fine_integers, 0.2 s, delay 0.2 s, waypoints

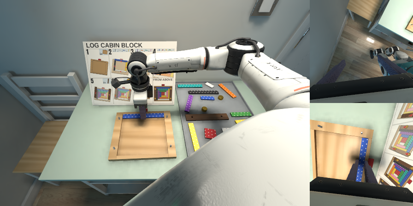R 474 -212 33, 0 0 -100, 85 -53 0, 22. L 259 402 307, 0 0 -100, 0 -100 0, 128. Base. Head -34 48. Camera 135 -44 524, 55 -38 -74, -56 -83 0
47407,-21205,3306,-27459,-15244,25,2230,25944,40209,30691,31408,37,31,12800,0,0,0,-5995,8370

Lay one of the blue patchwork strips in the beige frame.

47467,-21199,3358,-27526,-15186,19,3230,25936,40225,30692,31408,38,30,12800,0,-1,-10,-5979,8371
